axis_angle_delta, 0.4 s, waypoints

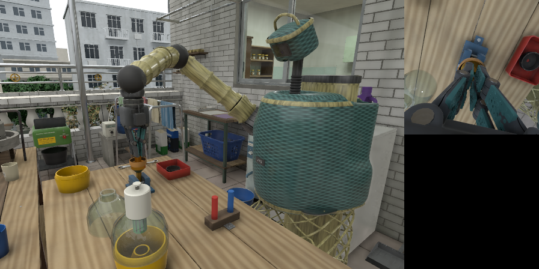R 700 0 145, -1 0 -100, -96 -28 0, 7. Camera 776 768 390, -36 -90 -25, -93 37 0

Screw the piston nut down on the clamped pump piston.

position: 0.0 0.0 0.0; rotation: 0.01 0.01 1.00 2.0; gripper: 2.6
